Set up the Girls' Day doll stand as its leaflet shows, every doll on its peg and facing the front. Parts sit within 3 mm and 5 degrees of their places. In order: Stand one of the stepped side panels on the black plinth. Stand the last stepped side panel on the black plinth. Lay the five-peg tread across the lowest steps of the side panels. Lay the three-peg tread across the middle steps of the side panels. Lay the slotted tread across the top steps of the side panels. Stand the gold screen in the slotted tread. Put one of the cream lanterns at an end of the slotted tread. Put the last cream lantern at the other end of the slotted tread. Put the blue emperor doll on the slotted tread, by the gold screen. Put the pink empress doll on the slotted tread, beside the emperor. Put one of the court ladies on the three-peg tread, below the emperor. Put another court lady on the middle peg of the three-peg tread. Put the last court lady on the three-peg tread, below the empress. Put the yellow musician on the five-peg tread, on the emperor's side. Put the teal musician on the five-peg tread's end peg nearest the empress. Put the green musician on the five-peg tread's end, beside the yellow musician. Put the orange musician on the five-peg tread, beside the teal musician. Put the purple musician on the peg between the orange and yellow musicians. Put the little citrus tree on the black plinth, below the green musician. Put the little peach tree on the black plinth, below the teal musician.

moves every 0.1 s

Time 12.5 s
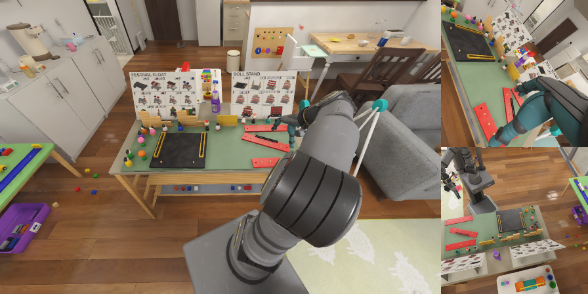C548 R556607359500600500457500590081t513490603i518589604m503590605e525548274

R500500501
B502502498
B507508493
B514517485
B521525478
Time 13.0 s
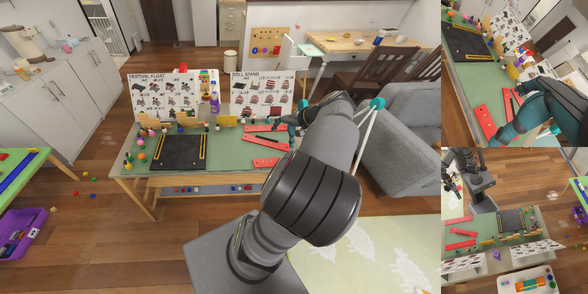C548 R555608358500600500457500590081t513490603i518589604m503590605e525548273

B528532472
B534538466
B538543461
B541546458
B544549456
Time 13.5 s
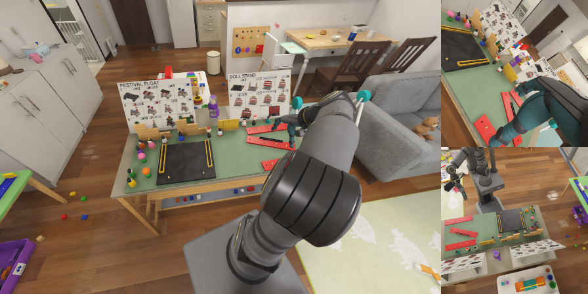C548 R555606356500600500459500591081t513490603i518589604m503590605e525546271

B545550454
B545550454
B544548456
B541546459
B537542463
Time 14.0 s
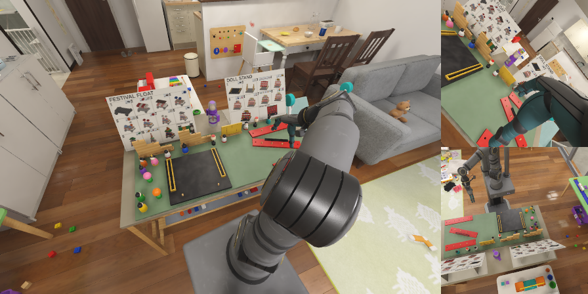C548 R552606360500600500459500591081t513490603i518589604m503590605e522546275

B532536467
B526529473
B519522480
B512515487
hold
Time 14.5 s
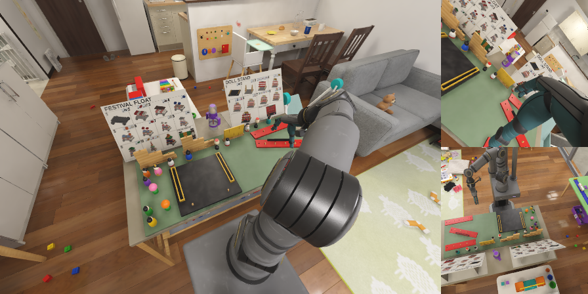C548 R559605358500600500458500591081t513490603i518589604m503590605e528545273

hold
hold
hold
hold
R496498501t500505501i500495501m500495500
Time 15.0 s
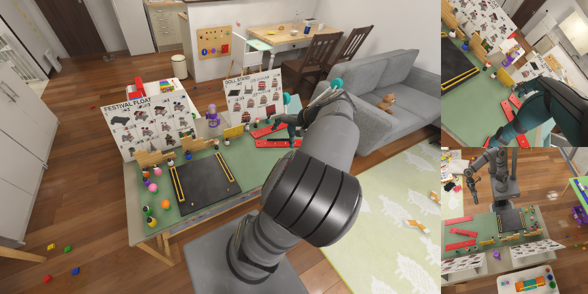C548 R559605358500600500458500591081t513490603i518589604m503589605e527545274

R492496502t500510501i500490501m500489500
R480496504t500511501i500488501m500488500
R467498507t500512500i500488500m500488500
R453502509t500511500i500489500m500488500
R444505511t500511500i500489500m500488500
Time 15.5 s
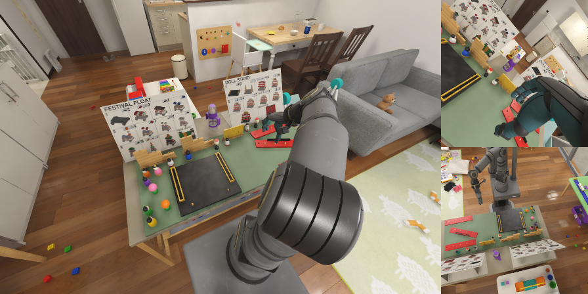C548 R546604361501600500458500591052t513507605i518571606m503571605e526545270

R438508512t500513500i500489500m500488500
R436510512t500503500i500498500m500499500
R435512512t501514498i500492499m500496499
R435513512t500501500i500496500m500496500
R435514512500501501500t500503500
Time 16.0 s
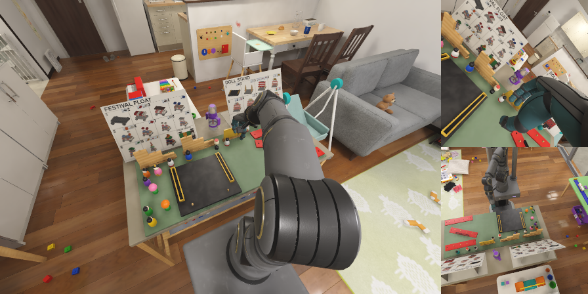C548 R517609366501600500458501591030t513518604i518560605m503562605e524546268

R436515512t500506499i500495499m500498500
R436515512t501518496i500488497m500495499
R436516512t500499500i500501500m500499500
R436516512
R436517512t499490502
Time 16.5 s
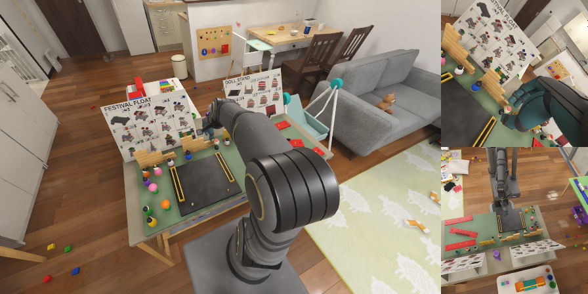C548 R492616371501600499459501591023t513523604i518557605m503559605e523545276

R437517513m500501500
R436518512
R437518512
R437519512
R438520512
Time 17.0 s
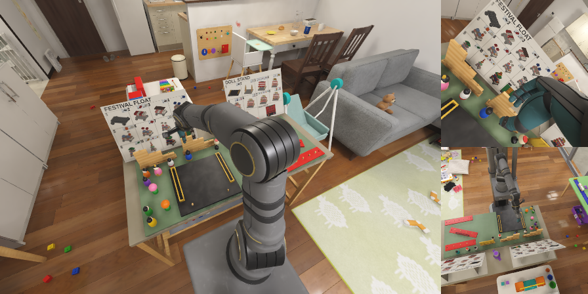C548 R460624377500600499459501591029t513518605i518560605m503560605e519548295

R438521512501501500500
R439522512
R439523512
R440525512
R442526512
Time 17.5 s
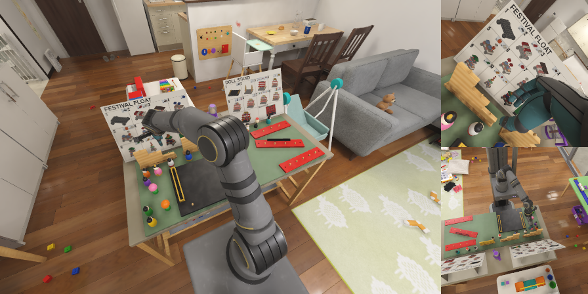C548 R435634381501600500459500591029t513518605i518560605m503560605e504560310

R448528511
R457529509
R472526506
R485521503
R493520500
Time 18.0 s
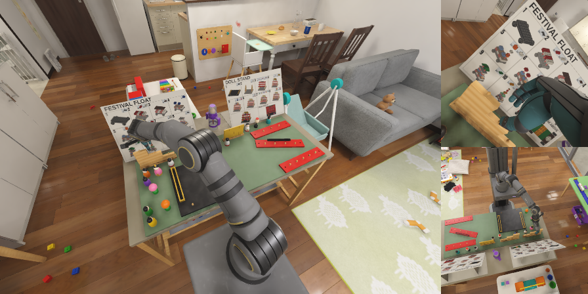C548 R417646385501600500459500591029t513518605i518560605m503560605e490575317

R496520497e495509503
R498515497
R500507499
hold
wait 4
R502498501
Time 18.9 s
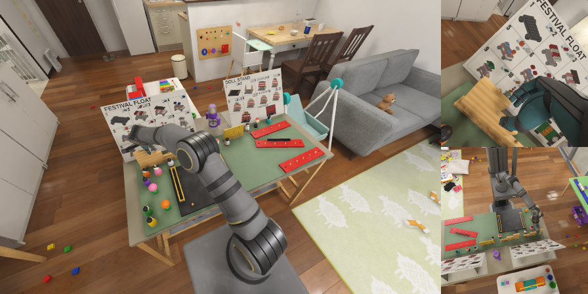C548 R416651384500600500459500591029t513518605i518560605m503560605e489577318

hold
hold
hold
R501507499
R502514498499500500500
